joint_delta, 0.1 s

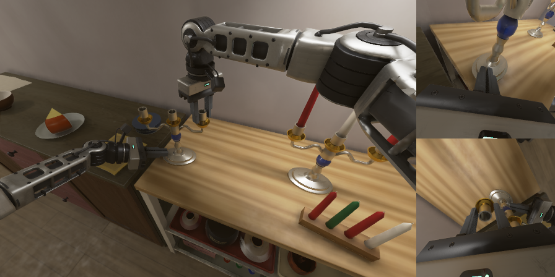R joints 97 7 -94 59 -83 91 -164, 538 -23 193, 0 0 -100, -59 81 0, 36. L joints 50 40 -71 68 -40 41 -91, 554 118 30, 31 -86 -40, -94 -34 0, 3. Torso joints 379. Base. Head -5 43. Camera 122 -7 484, 73 -6 -68, -8 -100 0

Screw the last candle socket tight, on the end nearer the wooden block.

R500499498497501499557500 L500497496496497500501503 B500500500
